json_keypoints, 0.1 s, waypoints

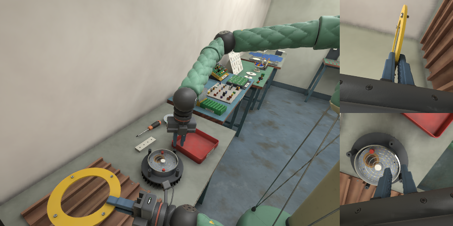R 775 -13 157, -1 0 -100, -99 -12 1, 20. L 964 275 174, 98 -20 -1, -1 0 -100, 7. Base. Camera 840 552 658, -2 -85 -53, -100 -3 9
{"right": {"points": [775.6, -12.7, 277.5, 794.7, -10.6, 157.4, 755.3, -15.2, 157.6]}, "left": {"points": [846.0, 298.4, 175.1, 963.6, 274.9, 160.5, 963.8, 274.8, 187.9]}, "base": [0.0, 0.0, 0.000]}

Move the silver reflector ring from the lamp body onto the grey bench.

{"right": {"points": [770.1, 3.6, 228.8, 789.3, 6.4, 108.7, 749.8, 1.5, 108.8]}, "left": {"points": [845.0, 296.3, 175.8, 962.7, 273.1, 164.7, 962.9, 273.1, 184.7]}}
